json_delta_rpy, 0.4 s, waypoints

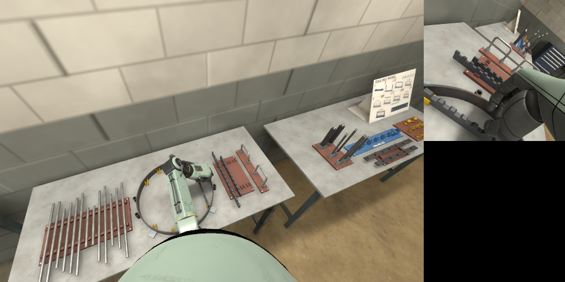R 611 20 75, 1 -4 -100, 34 -94 4, 16, tips 19 38 148, 31 73 150, 8 73 150, -13 49 75. Head -3 49. Camera 108 -4 957, 66 -4 -75, -6 -100 0

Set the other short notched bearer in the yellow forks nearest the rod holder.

{"arm": {"position": {"x": 39.1, "y": -140.6, "z": 9.9}, "rotation": {"roll": 1.7, "pitch": 0.7, "yaw": -1.0}, "thumb": {"thumb_x": 0.1, "thumb_y": -0.5, "thumb_z": 0.0}, "index": {"index_x": -0.1, "index_y": -0.4, "index_z": 0.1}, "middle": {"middle_x": 0.0, "middle_y": 0.2, "middle_z": 0.0}, "ring": {"ring_x": 0.0, "ring_y": -0.5, "ring_z": 4.4}}}
